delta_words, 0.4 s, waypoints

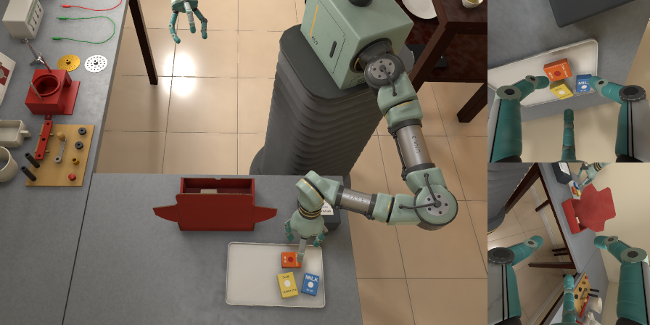R -142 962 1002, 24 47 -85, -74 -48 -47, 89, tips 0 -53 147, 45 26 147, -45 26 147. L 213 1129 331, 1 93 -36, 97 8 22, 69, tips 0 43 146, 37 -21 146, -37 -21 146. Base. Camera 1236, 3 88 47, 100 -4 0

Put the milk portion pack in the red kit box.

R right 0 open 1t500500500i500500500m500500500 L left 31 down 13 near 111 tipnear 4 ccw 27 tipleft 6 open 1t500500500i500500500m500500500 B500500500
